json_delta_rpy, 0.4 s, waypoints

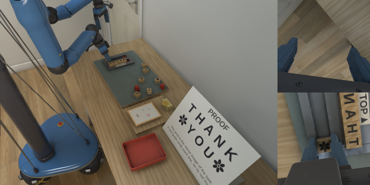R 474 -80 47, 31 -9 -95, -29 -96 0, 27. L 612 142 159, 9 -4 -100, -93 -35 -7, 94. Camera -132 -1030 817, 49 52 -70, 73 -68 0

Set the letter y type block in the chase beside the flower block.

{"right": {"position": {"x": -0.9, "y": -0.1, "z": 8.6}, "rotation": {"roll": 0.2, "pitch": 0.3, "yaw": 0.0}, "grip": 0.39}, "left": {"position": {"x": -0.1, "y": -0.1, "z": 0.1}}}
